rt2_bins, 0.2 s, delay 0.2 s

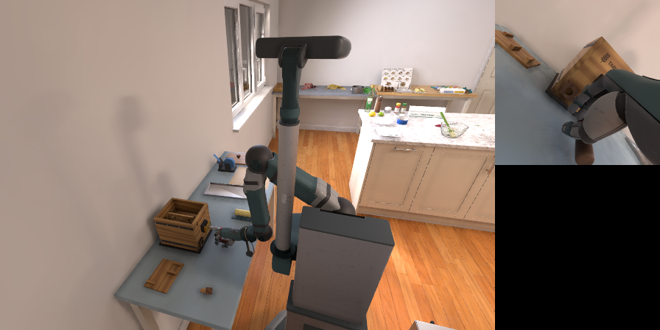R 38 478 39, -1 52 -85, -1 85 52, 15, tips 15 32 124, 22 62 125, 4 62 125. Base. Camera -625 91 908, 81 29 -51, 31 -95 -4

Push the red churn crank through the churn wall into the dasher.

0 128 132 128 128 128 128 215 128 128 128 128 128 128 128 128 128 128 128 128
